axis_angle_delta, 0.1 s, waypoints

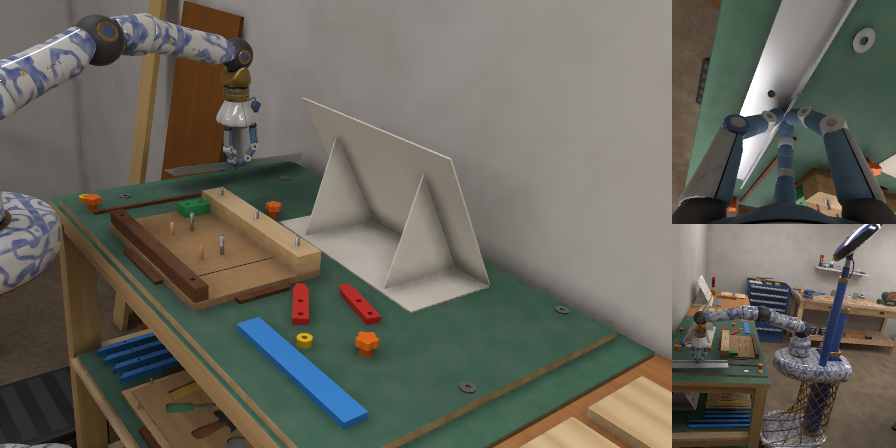R 684 135 65, 1 -1 -100, -3 -100 1, 0, tips 0 -8 146, 7 5 143, -3 5 145. Base. Camera -131 -1228 593, 59 70 -39, 78 -62 8

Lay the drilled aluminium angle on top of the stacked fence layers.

position: -1.6 -2.4 6.7; rotation: 0.00 -0.03 1.00 6.4; gripper: 1.8; thumb: 0.0 2.1 -1.4; index: -2.1 -1.3 -1.7; middle: 2.3 -1.6 -2.1
base: 0.0 0.0 0.0
